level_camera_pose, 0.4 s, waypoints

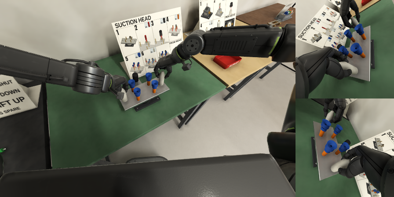R 72 390 386, 3 100 0, -95 3 31, 20, tips 14 24 104, 20 58 105, 5 57 105, -8 34 52, -18 33 47. L -108 388 281, -1 100 -1, -33 -1 -94, 20, tips 15 -24 104, 20 -56 105, 5 -58 105, -9 -34 52, -18 -33 47. Base. Camera 510, 0 84 55, 100 0 0
R518597346503600500405503531020t500500500i500500500m500500500r500500500l500500500 L473597320499600499467499406020t500500500i500500500m500500500r500500500l500500500 B500500500

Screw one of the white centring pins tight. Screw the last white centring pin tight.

R518597346500600500454500589005t500511497i499493498m500494498r500500497l500501497 L472597321499600500410499457005t498489497i499506499m500509497r500500497l500500497
